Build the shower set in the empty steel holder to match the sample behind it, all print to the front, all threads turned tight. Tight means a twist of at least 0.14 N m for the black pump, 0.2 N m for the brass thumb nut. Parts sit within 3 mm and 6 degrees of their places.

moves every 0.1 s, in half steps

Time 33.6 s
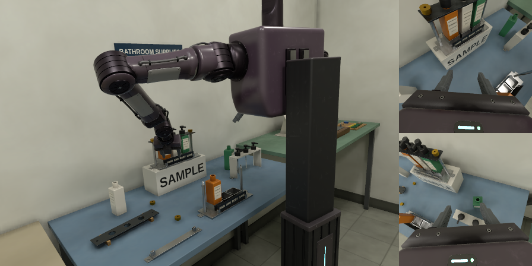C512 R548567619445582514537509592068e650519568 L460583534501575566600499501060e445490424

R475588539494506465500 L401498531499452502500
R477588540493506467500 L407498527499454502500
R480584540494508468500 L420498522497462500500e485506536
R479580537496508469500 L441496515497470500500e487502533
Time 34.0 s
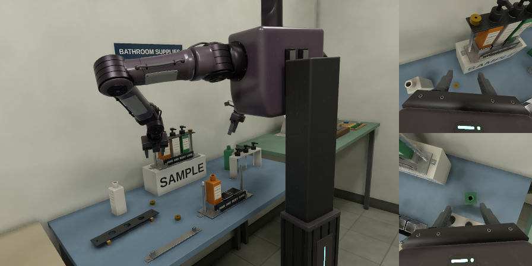C512 R542586629468594511543504590068e627523577 L441583540480577561595499532060e443492431

R484568531495506474500 L466496509499482502500e492502524
R489550522496506479500 L489498502e495500514
R496530512500504487500 L500498497500498500500
hold
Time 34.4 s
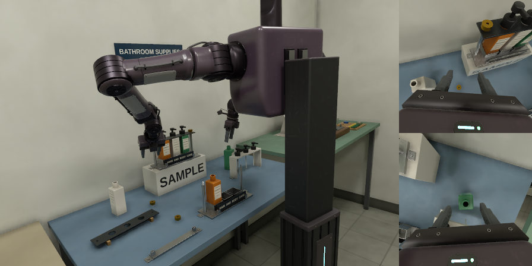C512 R539596633481598509546500589068e610521580 L437583541477577560593499537060e442492433

hold
R503498500
hold
L503500500
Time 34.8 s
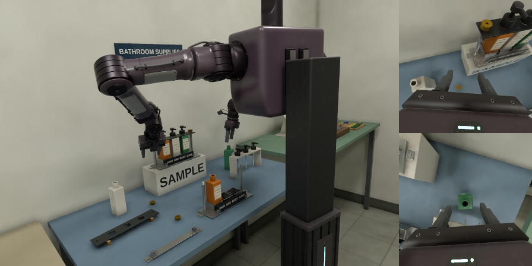C512 R539596633481598510546500589068e610521580 L438583541477577560593499537060e442492433

hold
hold
R505496496 L504498498
hold
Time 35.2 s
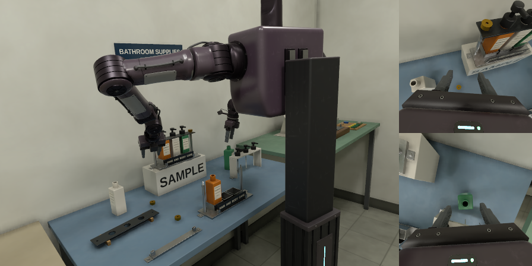C512 R539596633481598510546500589068e610521580 L438583541477577560593499537060e442492433

hold
hold
R501526498500502500500 L503500500
R498554499
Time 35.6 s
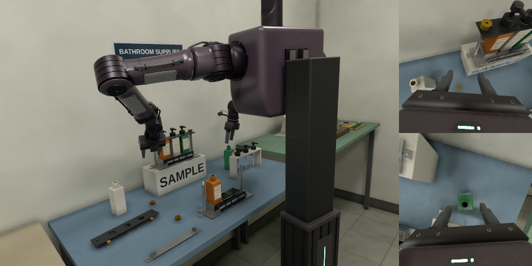C512 R539600633482598510547500588068e610522579 L438583541477577560593499537060e442492433

R497568498
R497564500499502502500
R498556499
R500544500
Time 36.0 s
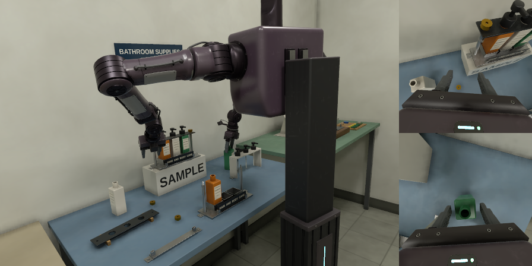C512 R538614633481598509548501588068e605525577 L438583541477577560593499537060e442492433

R501524498
R504506498
hold
R502498497500500500477
hold
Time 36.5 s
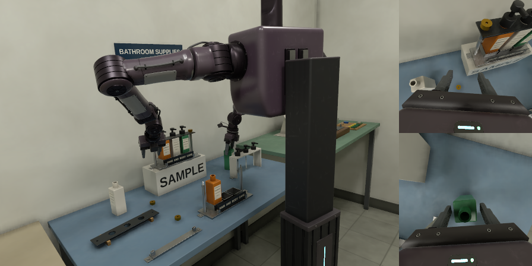C512 R538616633481598509548501588068e603526577 L438583541477577560593499537060e442492433

hold
hold
hold
hold
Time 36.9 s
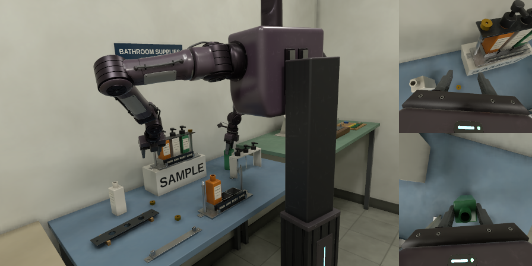C512 R538616633481598509548501588049e603526577 L438583541477577560593499537060e442492433

hold
R504498498500500500495
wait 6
R504470498
R504440498
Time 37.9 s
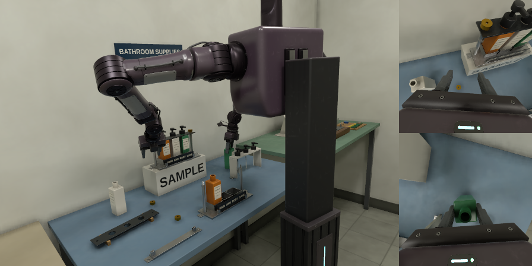C512 R538614633482598509548501588049e604525577 L438583541477577560593499537060e442492433

R503414500
R504398498
R504390498502502501500
R501390496
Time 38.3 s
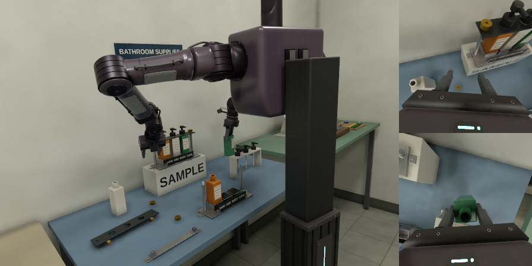C512 R539594633481598510548500588049e610520580 L438583541477577560593499537060e442492433

R501390496
R499390492500502500500e504430528
R497402468500504500500e520412530
R500420440500508500500e530416523
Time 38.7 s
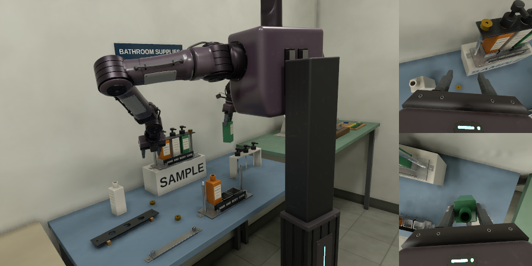C512 R538569629482598511550500586049e614507585 L438583541477577560593499537060e442492433

R501452413500508500500e532444511
R499476399500508500500e525468504
R495490394497510500500e513472502
R493496394497510500500e505468504
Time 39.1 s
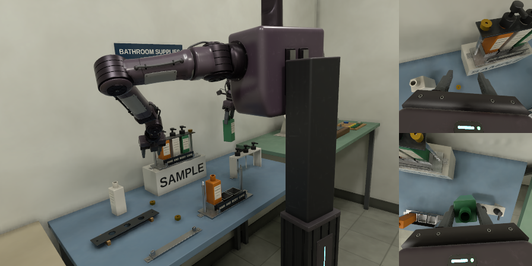C512 R537565607483598512557500582049e620497587 L438583541477577560593499537060e442492433

R493500394500510500500e494462505
R494498392500508500500e488456506
R494496392500508500500e475454506
R494496392500510500500e464450505 Le498502506
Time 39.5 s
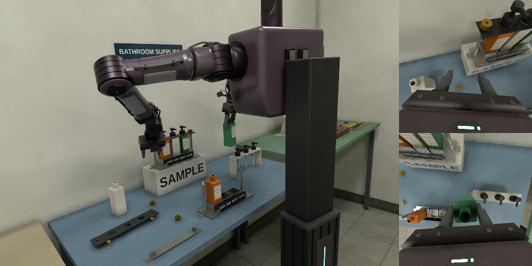C512 R535565584484598514562500578049e618488588 L438583541477577560593499537060e442492433

R495496394499510502500e452444501
R496498396499510502500e440444497
R496498396498510499500e426440492
R495498394498510499500e412440483
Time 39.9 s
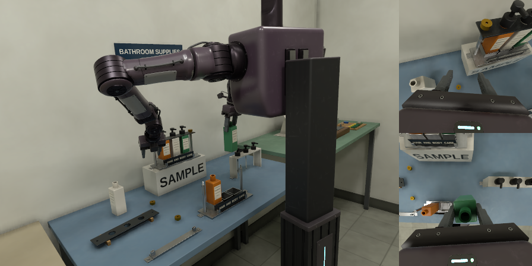C512 R533565561485598514568500574049e606476587 L438583541477577560593499537060e442492433

R497502395500510500500e410460479
R496512399500510500500e405472473
R499540416500508500500e409500474
R498566436500506500500e421534478
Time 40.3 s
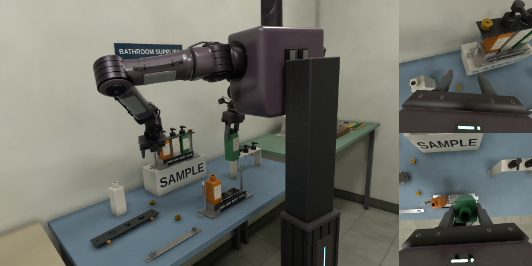C512 R532572541486598516572499569049e585470582 L438583541477577560593499537060e441492434

R501588463499506502500e444562488
R502596487e471580498
R505598496
R506592499
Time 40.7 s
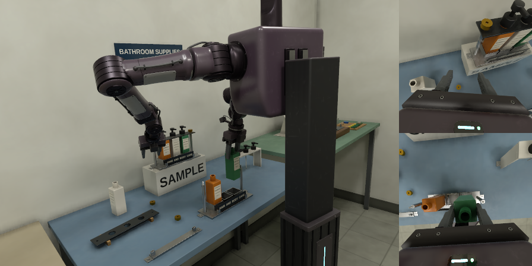C512 R532593538486598516574500567049e576485580 L438583541477577560593499537060e441492434

R503570500500502500500
R504548498
R504524498
hold
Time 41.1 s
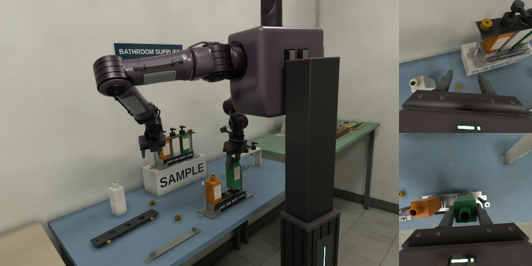C512 R532602538486598516574500567049e575494579 L438583541477577560593499537060e441492434

hold
R503496500
hold
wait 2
R500496500
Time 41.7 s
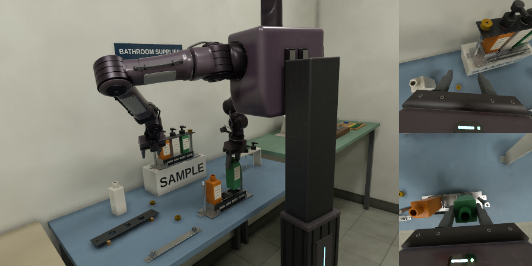C512 R531602538486598516574500567049e575494579 L438583541477577560593499537060e441492434

hold
R503498500
hold
hold
R506512499
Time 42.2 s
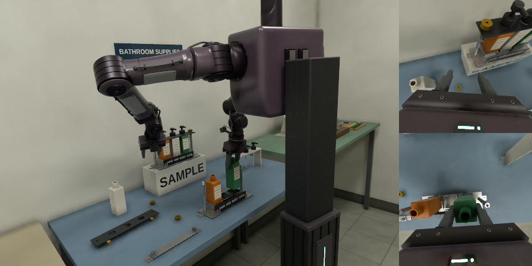C512 R531603538486598516574500567049e575494579 L438583541477577560593499537060e441492434

R506528499
R506534499498500499500
R503530500
R504532498500500500500
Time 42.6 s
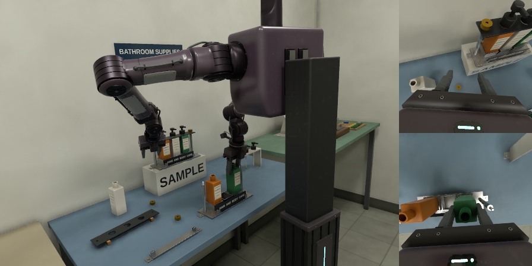C512 R532609538487598515574500567049e575498579 L438583541477577560593499537060e441492434

R504530498
R503518500
hold
hold
hold
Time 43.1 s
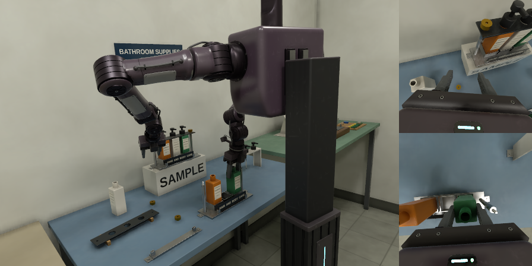C512 R532614538486598515574500567049e575501578 L438583541477577560593499537060e441492434

R503500500500500500510
R503500500500500500507
hold
hold
hold
